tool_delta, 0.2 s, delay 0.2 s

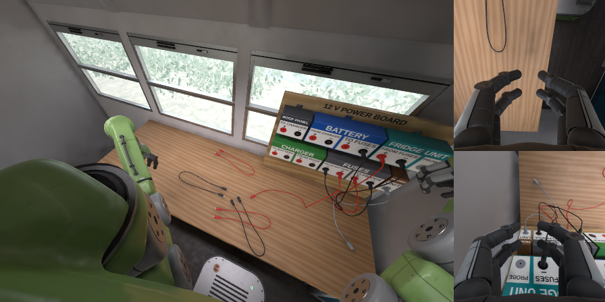R 622 425 218, 6 100 3, -93 4 36, 27, tips 18 -21 146, 18 21 147, -18 21 147, -18 -21 146. L -364 605 401, 0 100 0, -38 0 -92, 26, tips 18 21 147, 18 -21 147, -18 -21 147, -18 21 147. Base. Camera 827, 0 76 65, 100 0 0

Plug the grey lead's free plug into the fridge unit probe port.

R544503514499500511499i500501500m500500500r500500500 L501500500500500500499t500499500i500500500m500500500r500500500 B500500500
